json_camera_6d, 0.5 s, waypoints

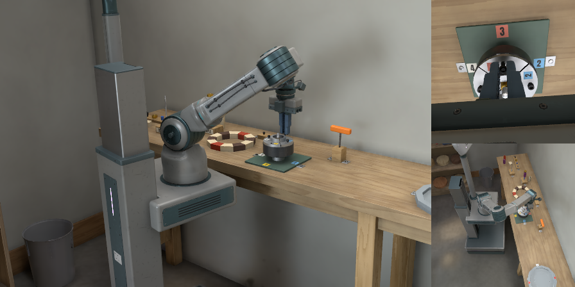R 245 -47 2029, 3 95 32, 75 20 -63, 9. Base. Camera 720, -4 -95 -32
{"arm": {"position": [0.245, -0.047, 2.029], "rotation": [0.661, -0.258, 0.705, 0.750, 0.195, -0.632], "gripper": 0.009}, "base": [0.000, 0.000, 0.000]}

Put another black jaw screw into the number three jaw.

{"arm": {"position": [0.246, -0.036, 2.033], "rotation": [0.661, -0.258, 0.705, 0.750, 0.195, -0.632], "gripper": 0.000}, "base": [0.000, 0.000, 0.000]}
